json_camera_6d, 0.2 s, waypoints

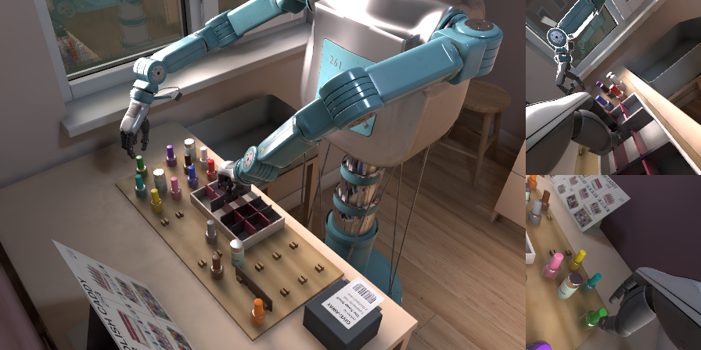R -349 -68 1342, -4 79 61, -47 52 -71, 17, tips 15 24 125, 15 69 126, 7 43 74. L -83 48 1266, -9 70 70, 70 55 -45, 0, tips 15 -40 124, 16 -54 125, 6 -45 64. Base. Camera 922, 1 -76 -64
{"right": {"position": [-0.349, -0.068, 1.342], "rotation": [0.881, 0.316, -0.353, -0.472, 0.525, -0.709], "gripper": 0.017, "thumb": [0.015, 0.024, 0.125], "index": [0.015, 0.069, 0.126], "middle": [0.007, 0.043, 0.074]}, "left": {"position": [-0.083, 0.048, 1.266], "rotation": [0.704, -0.455, 0.545, 0.704, 0.545, -0.455], "gripper": 0.000, "thumb": [0.015, -0.040, 0.124], "index": [0.016, -0.054, 0.125], "middle": [0.006, -0.045, 0.064]}, "base": [0.000, 0.000, 0.000]}

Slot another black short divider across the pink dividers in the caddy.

{"right": {"position": [-0.349, -0.068, 1.342], "rotation": [0.881, 0.316, -0.353, -0.472, 0.525, -0.709], "gripper": 0.016, "thumb": [0.015, 0.024, 0.125], "index": [0.015, 0.068, 0.126], "middle": [0.007, 0.043, 0.074]}, "left": {"position": [-0.084, 0.053, 1.269], "rotation": [0.704, -0.455, 0.545, 0.704, 0.545, -0.455], "gripper": 0.000, "thumb": [0.015, -0.048, 0.122], "index": [0.017, -0.047, 0.123], "middle": [0.006, -0.045, 0.063]}, "base": [0.000, 0.000, 0.000]}
